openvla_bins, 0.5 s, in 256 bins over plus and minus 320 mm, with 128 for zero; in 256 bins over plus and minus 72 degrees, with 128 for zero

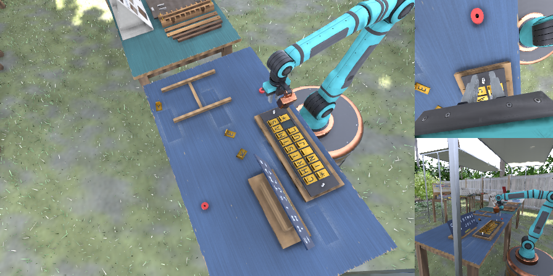R 312 -185 1186, 11 48 87, 92 -37 9, 24. Base. Camera 1918, -10 -48 -87

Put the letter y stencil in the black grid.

97 125 131 130 140 148 57 128 128 128
